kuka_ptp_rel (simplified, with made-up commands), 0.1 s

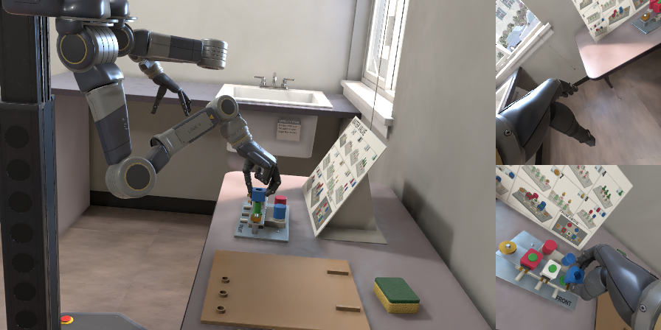R joints 23 25 -55 100 -5 -88 45, 504 -106 113, 0 0 -100, 98 -21 0, 29, tips 13 24 124, 23 68 126, 5 69 125, -10 43 56, -22 42 51. L joints 17 83 99 123 -54 -114 -136, 244 438 205, 0 0 -100, -100 0 0, 96, tips 15 12 123, 21 -106 124, 4 -106 125, -13 -107 122, -28 -104 102. Torso joints 577. Base. Camera 305 -1387 556, 12 95 -28, 99 -10 8

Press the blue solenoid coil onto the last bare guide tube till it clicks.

R: PTP_REL {A1 -0.06, A2 -0.10, A3 -0.04, A4 -0.33, A5 -0.12, A6 0.36, A7 0.11}
R: GRIP(14.7)
